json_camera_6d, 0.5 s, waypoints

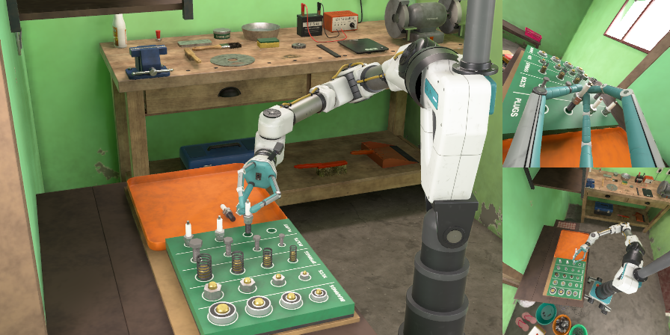R -12 91 1522, -21 49 -85, -98 -15 15, 8, tips 0 -15 199, 6 5 197, -6 4 197. Base. Camera 825, -1 -91 -41
{"arm": {"position": [-0.012, 0.091, 1.522], "rotation": [0.054, -0.857, -0.512, -0.977, -0.152, 0.151], "gripper": 0.008, "thumb": [0.000, -0.015, 0.199], "index": [0.006, 0.005, 0.197], "middle": [-0.006, 0.004, 0.197]}, "base": [0.000, 0.000, 0.000]}

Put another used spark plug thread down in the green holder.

{"arm": {"position": [-0.013, 0.114, 1.534], "rotation": [0.061, -0.854, -0.517, -0.976, -0.159, 0.147], "gripper": 0.000, "thumb": [0.000, 0.000, 0.194], "index": [0.009, -0.002, 0.197], "middle": [-0.005, -0.005, 0.195]}, "base": [0.000, 0.000, 0.000]}
